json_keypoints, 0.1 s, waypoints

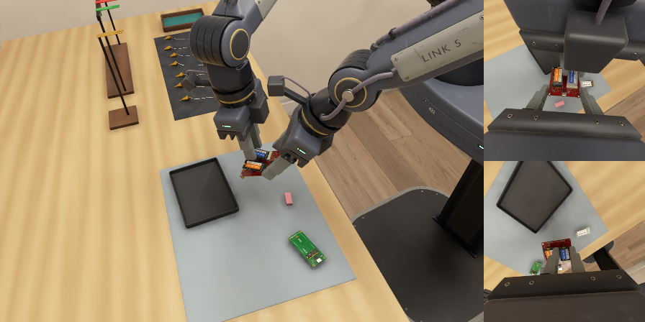R 573 -144 108, -15 10 -98, -74 -67 4, 21. L 550 -100 107, 37 -37 -85, -71 -71 0, 63. Camera 783 297 603, -26 -62 -73, -89 45 -6
{"right": {"points": [590.3, -155.6, 226.4, 587.7, -130.1, 107.4, 557.7, -157.6, 109.2]}, "left": {"points": [504.9, -55.5, 208.7, 520.6, -129.2, 106.6, 579.0, -70.7, 106.8]}}

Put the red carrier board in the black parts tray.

{"right": {"points": [590.2, -155.7, 225.8, 588.8, -129.3, 106.8, 556.4, -158.6, 108.7]}, "left": {"points": [504.6, -56.6, 209.1, 524.6, -127.0, 107.2, 575.9, -75.4, 107.6]}}
